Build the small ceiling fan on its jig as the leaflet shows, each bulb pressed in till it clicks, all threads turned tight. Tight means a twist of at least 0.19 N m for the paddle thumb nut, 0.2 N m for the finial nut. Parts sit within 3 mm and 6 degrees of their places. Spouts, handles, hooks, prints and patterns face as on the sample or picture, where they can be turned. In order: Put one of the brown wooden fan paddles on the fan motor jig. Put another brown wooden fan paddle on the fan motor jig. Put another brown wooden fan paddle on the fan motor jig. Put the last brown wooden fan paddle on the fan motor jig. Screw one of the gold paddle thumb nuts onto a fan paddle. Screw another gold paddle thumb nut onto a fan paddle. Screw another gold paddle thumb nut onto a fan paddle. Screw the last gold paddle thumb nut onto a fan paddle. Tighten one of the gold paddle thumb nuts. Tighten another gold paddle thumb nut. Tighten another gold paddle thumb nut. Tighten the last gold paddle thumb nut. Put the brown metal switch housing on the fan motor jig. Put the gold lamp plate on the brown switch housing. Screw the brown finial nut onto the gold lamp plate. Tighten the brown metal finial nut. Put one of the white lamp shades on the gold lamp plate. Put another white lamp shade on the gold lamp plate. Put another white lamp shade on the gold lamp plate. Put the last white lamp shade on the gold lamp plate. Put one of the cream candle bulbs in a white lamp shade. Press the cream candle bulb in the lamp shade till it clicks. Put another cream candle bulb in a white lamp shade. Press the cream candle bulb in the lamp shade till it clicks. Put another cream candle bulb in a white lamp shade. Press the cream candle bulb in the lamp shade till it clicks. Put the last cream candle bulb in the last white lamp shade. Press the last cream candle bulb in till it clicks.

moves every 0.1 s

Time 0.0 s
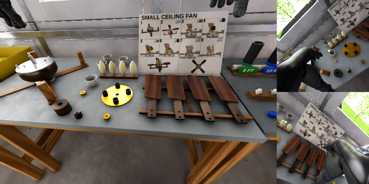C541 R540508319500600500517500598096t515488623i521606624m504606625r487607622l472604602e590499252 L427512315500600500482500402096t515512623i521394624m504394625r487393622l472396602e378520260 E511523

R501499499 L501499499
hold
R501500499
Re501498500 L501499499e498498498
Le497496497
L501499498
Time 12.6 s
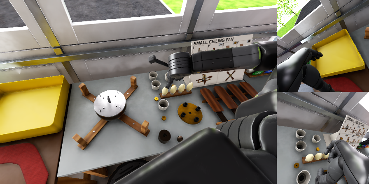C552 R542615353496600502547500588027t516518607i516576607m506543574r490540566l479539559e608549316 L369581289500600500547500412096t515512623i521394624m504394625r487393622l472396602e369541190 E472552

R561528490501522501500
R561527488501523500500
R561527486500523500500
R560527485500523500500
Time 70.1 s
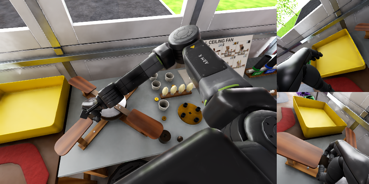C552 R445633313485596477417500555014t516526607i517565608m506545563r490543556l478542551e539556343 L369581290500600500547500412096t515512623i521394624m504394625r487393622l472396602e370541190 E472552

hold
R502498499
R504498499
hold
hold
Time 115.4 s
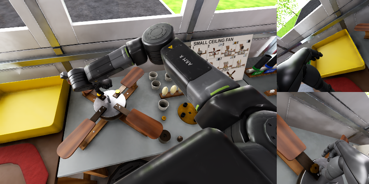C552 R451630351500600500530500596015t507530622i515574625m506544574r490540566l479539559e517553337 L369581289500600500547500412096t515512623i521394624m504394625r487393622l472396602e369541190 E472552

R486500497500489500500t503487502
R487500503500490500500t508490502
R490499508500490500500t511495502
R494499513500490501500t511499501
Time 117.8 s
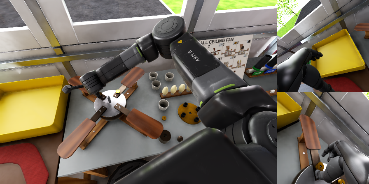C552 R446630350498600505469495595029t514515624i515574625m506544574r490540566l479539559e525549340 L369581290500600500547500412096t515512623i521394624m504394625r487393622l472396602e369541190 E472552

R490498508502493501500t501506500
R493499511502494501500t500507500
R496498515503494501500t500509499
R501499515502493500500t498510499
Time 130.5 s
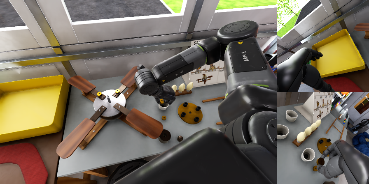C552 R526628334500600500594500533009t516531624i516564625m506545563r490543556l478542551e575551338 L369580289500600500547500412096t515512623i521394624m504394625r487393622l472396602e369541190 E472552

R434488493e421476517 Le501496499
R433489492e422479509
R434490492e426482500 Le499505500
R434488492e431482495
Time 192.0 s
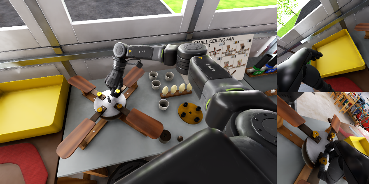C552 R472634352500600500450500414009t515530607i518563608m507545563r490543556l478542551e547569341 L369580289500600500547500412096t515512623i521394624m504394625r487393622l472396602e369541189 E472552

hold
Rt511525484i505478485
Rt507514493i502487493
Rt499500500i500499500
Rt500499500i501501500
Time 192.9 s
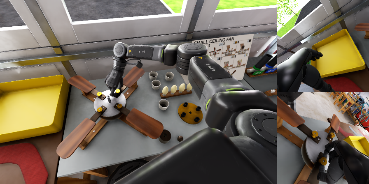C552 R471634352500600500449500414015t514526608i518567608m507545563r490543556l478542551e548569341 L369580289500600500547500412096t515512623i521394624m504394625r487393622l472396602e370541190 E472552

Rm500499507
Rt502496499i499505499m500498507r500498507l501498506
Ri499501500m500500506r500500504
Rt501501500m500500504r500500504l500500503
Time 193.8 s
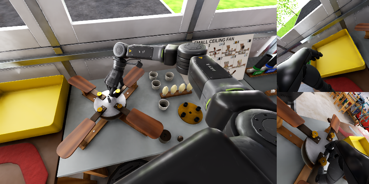C552 R472633352500600500449500414022t516521607i517572608m507544574r490541565l478539559e547569341 L369580289500600500547500412096t515512623i521394624m504394625r487393622l472396602e369541190 E472552

R502482495500485500500
R502485493500472500500
R502490493500460500500
R502492493500454500500
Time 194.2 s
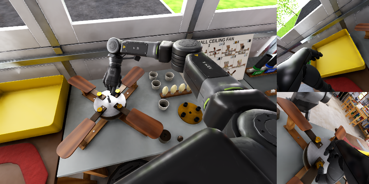C552 R472627349500600500481500402022t516521607i517572608m507544574r490540566l478539560e540566341 L369580289500600500547500412096t515512623i521394624m504394625r487393622l472396602e369541190 E472552

R502492493500451499500
R503493492501449499500
R503493492501449499500e468480495
R503494492500449500500e469469496
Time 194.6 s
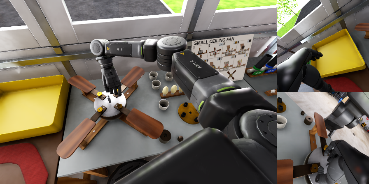C552 R473625347500600501546501411022t516521607i517572608m507544574r490540566l478539560e527562340 L369580289500600500547500412096t515512623i521394624m504394625r487393622l472396602e370541190 E472552

R503493492500449500500e474466496
R503494492500449499500e481474495
R503494492500450499500e488481496
R503495492500450500500
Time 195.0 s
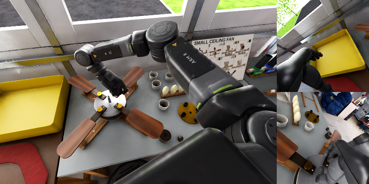C552 R473623344500600501592500461022t516521607i517572608m507544574r490540566l478539560e520551338 L369580289500600500547500412096t515512623i521394624m504394625r487393622l472396602e370541190 E472552

R503495493500450500500
R503494492500450500500
R503494492500450499500
R503494492500450499500
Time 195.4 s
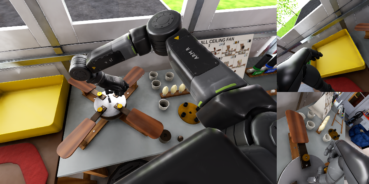C552 R474621341500600501596500528022t516521607i517572608m507544574r490540566l478539560e521544338 L369580289500600500547500412096t515512623i521394624m504394625r487393622l472396602e370541190 E472552

R502495492500450500500
R502495491500450500500
R503496491500451500500
R503496491500450500500
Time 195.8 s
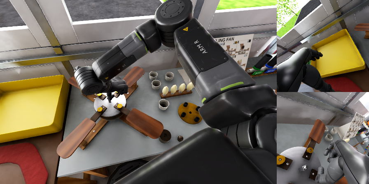C552 R474620338500600501556499583022t516521607i517572608m507544574r490540566l478539560e526538339 L369580289500600500547500412096t515512623i521394624m504394625r487393622l472396602e370541190 E472552

R503496491500450500500
R503496491500450500500
R503497491500450500500
R504498491500449499500
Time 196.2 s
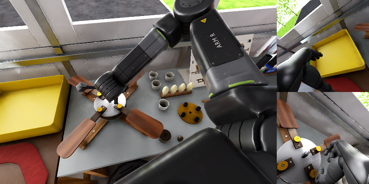C552 R475619334500600501491499600022t516521607i517572608m507544574r490540566l478539560e539532341 L369580289500600500547500412096t515512623i521394624m504394625r487393622l472396602e370541190 E472552

R503499491500450500500
R503500491500450500500e554507501
R503502492499451500500e555520499
R503503493500453500500e550526497
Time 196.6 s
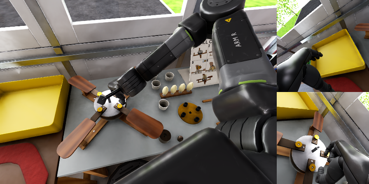C552 R476619331500600500431500572022t516521607i517572608m507544574r490540566l478539560e558534341 L369580289500600500547500412096t515512623i521394624m504394625r487393622l472396602e369541190 E472552

R503506495500459500500e537522496
R502507496500468501500e524511497
R501515497499480501500e511517499
R501528497499490500500e504527503
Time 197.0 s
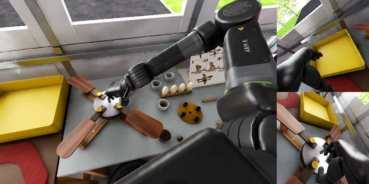C552 R476622329500600501406500534022t516521607i517572608m507544574r490540566l478539560e568540340 L369580289500600500547500412096t515512623i521394624m504394625r487393622l472396602e369541190 E472552

R502534498e499530503
R501528499
R501519499
R501507500
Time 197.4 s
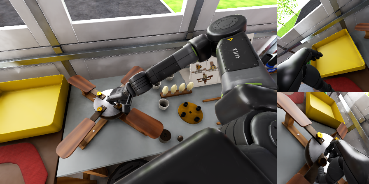C552 R476633328500600500405500531022t516521607i517572608m507544574r490540566l478539560e567549340 L369579289500600500547500412096t515512623i521394624m504394625r487393622l472396602e369540190 E472552

R501501500
hold
hold
R502499500t501505500i501495500
R502499501
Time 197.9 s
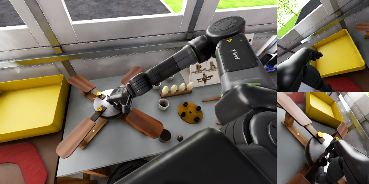C552 R476633328500600500405500532021t516522607i517571608m507544574r490540566l478539560e567550341 L369579289500600500547500412096t515512623i521394624m504394625r487393622l472396602e369540190 E472552

Ri501495500
Ri500495500
Rt500501500i500495500
R501499500500501500500t499497500i500495500
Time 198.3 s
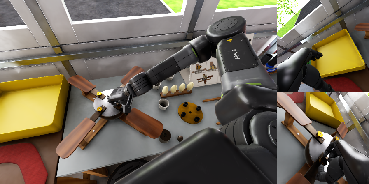C552 R476633328500600500405500532013t517526607i518565608m507544574r490540566l478539560e568549340 L369579289500600500547500412096t515512623i521394624m504394625r487393622l472396602e369540190 E472552

Ri501495500
R501499500500502500500t501504498i501496498
R501499500500507501500t501515495i502489494m500500498r500500498l501500498
R502499499500514501500t503523490i504481487m500500497r500500497
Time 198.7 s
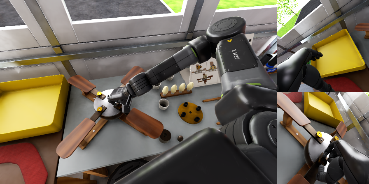C552 R477633328500600500406500535011t517527606i518562608m507544573r490540566l478539559e568550340 L369579289500600500547500412096t515512623i521394624m504394625r487393622l472396602e370540190 E472552

R502498499500526500500t502522490m500500497l501500497
R502499499500537500500t502522489i505479485m500500497r500500497
R501499499500546500500t502524487i506477483m500500497r500500497l501500498e470522504
R501499499500551500500m500500497r500500497l500500498
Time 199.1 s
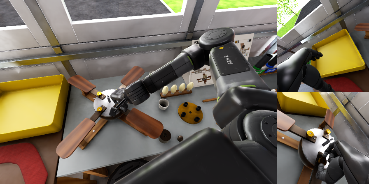C552 R477633329500600500431500573010t519528606i518563608m507544569r490540562l479539556e563559341 L369580289500600500547500412096t515512623i521394624m504394625r487393622l472396602e369540190 E472552

R501499499500553500500m500500497r500500497l500500498
R500499499501554500500m500500497l500500498
R500499499500554500500m500500497r500501497l500501498e445512498
R499499499500554500500e443492499
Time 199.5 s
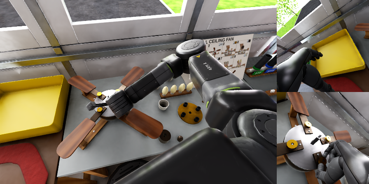C552 R477634328500600500496500600010t520529607i518563608m507544565r490540559l479540553e545567342 L369580289500600500547500412096t515512623i521394624m504394625r487393622l472396602e369541190 E472552

R499499499500553500500t500523486i506476482m500501498l500501498e443474498
R499499499500554499500e447469495
R499499500500554499500t499523486m500501498r499501499e453468492
R499499500500552500500e465474492
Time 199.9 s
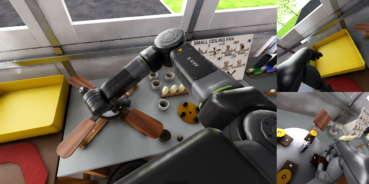C552 R477634328500600500562500578010t520529607i518563609m507545563r490541557l478541552e525557340 L369580289500600500547500412096t515512623i521394624m504394625r487393622l472396602e369541190 E472552

R500499500500546500500r500501499l500501499
R500499501500538500500
R500499501500533500500e495508498
R500499501500531501500i506475481r499501499
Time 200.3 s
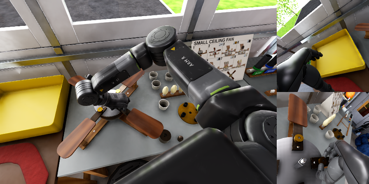C552 R477634328500600500594499534010t519529607i517563609m507545562r490542556l478542551e520556339 L369580290500600500547500412096t515512623i521394624m504394625r487393622l472396602e370541190 E472552

R500499500500531501500
R500499500500532501500
R500499500500532500500e501503500
R500499500500531500500t499520488i505477483r500501500e502496501
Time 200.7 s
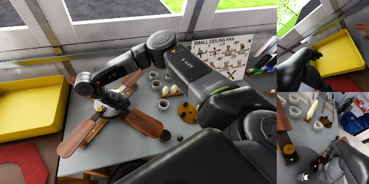C552 R477634328500600501600500493010t519529607i517563609m507545562r489542556l478542551e521558338 L369580289500600500547500412096t515512623i521394624m504394625r487393622l472396602e370541190 E472552

R500499500500531501500t500522486i506475481
R501499501500532501500
R501499501500532501500e511503503
R501499500500531501500t499521487i505476482
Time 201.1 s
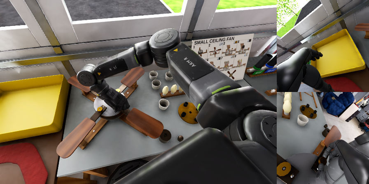C552 R477633328500600501588500453010t518529607i517563609m507545562r490543556l478542551e524558339 L369579289500600500547500412096t515512623i521394624m504394625r487393622l472396602e370540190 E472552

R501499500500531501500
R501499500500531501500t500522486i505475481
R501500500500531501500
R500500499500531501500
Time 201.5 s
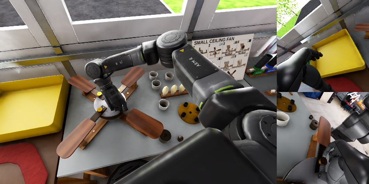C552 R477633328500600501561500421010t514530607i519564609m507545562r490543556l478542551e530560341 L369580289500600500547500412096t515512623i521394624m504394625r487393622l472396602e370540190 E472552

R500500499500531501500
R499500499500531501500
R499499499500531501500
R499499499500531501500t508522487i503476482
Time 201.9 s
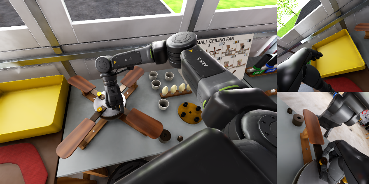C552 R477633328500600500524500403009t510530607i520563609m507545562r490543556l478542551e538561342 L369580289500600500547500412096t515512623i521394624m504394625r487393622l472396602e369541190 E472552

R499499499500531501500
R499499499500531501500
R499499500500531501500t511521486
R499499500500531500500
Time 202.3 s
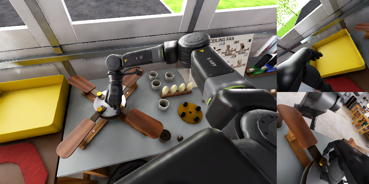C552 R476633328500600500483500402008t509531606i520563608m507545562r490543556l478542551e549562342 L369580289500600500547500412096t515512623i521394624m504394625r487393622l472396602e369541190 E472552

R499499500501531500500
R500499500501530500500
R500499500501521501500t512522486i503477483
R501499500500499500500
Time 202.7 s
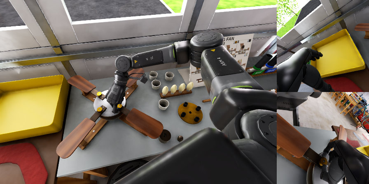C552 R476633328500600500449500414008t508531607i520563608m507545562r490543556l478542551e558561342 L369580289500600500547500412096t515512623i521394624m504394625r487393622l472396602e369541190 E472552

hold
Rt514522485
hold
hold
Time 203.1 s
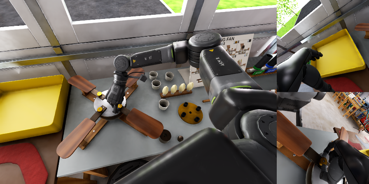C552 R477633328501600500456500410008t510531607i519563608m507545562r490543556l478542551e556561342 L369580289500600500547500412096t515512623i521394624m504394625r487393622l472396602e370541190 E472552

Rt513522488i503478485
Rt506510495i501489494
Rt499500500i500500501
Rt499499500i500501500
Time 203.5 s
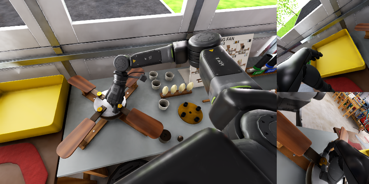C552 R477633328501600500456500410009t510530607i520563609m507545562r490543556l478542551e556561342 L369580289500600500547500412096t515512623i521394624m504394625r487393622l472396602e369541190 E472552

R501499499t499498500i499502500
Rt500497500i500503500
Rt500495500i500504499
Rt503491499i499508499m500499505r500498504l500498504
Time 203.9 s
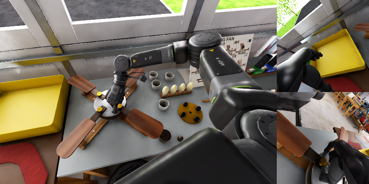C552 R476633328501600500455500411016t509526607i519567608m507545562r490543556l478542551e556561342 L369580289500600500547500412096t515512623i521394624m504394625r487393622l472396602e369541190 E472552

Rt505493499i498506499m500498507r500499503l500499503
Rt506497500i498504500m500498508r500498507l501498506
Rt504500500m500500506r500500504l501500503
R501499500i499500500m500500505r500500504l500500503
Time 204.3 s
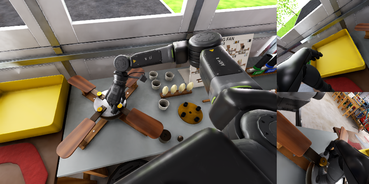C552 R477633328501600500455500411022t515521607i517573608m507543572r490541562l478540557e556561342 L369580289500600500547500412096t515512623i521394624m504394625r487393622l472396602e369541190 E472552

Rr500500502l500500502
Rt501500500r500500502
R501498500
R500488499r500500501l501500501
R500475499500499500500r500499501
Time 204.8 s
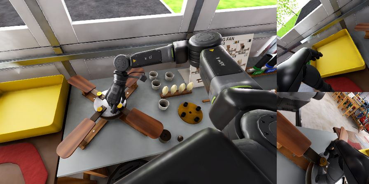C552 R476632328501600500455500411022t516521607i517572608m507543574r490541565l478540558e556560342 L369580289500600500547500412096t515512623i521394624m504394625r487393622l472396602e369541190 E472552

R498472499500491500500
R497478499500480500500r500499501l500499501
R495487498500467500500
R495490499500458500500
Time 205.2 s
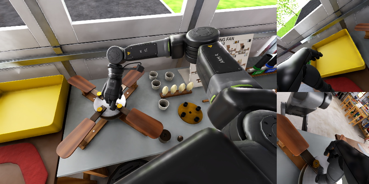C552 R475623328500600500477501403022t516521607i517572608m507543574r490540566l478539560e550557343 L369580289500600500547500412096t515512623i521394624m504394625r487393622l472396602e369541190 E472552

R494492498500452500500
R494493498500451500500
R494494498500451500500
R495494498501450499500
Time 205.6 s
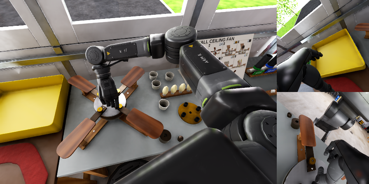C552 R472621327500600500541500409022t516521607i517572608m507543574r490540566l478539560e533556341 L369580289500600500547500412096t515512623i521394624m504394625r487393622l472396602e370541190 E472552

R494494498501450500500e457483490
R493495498500450500500e462479489
R493495499500451500500e468480489
R494496498500450499500e473483489
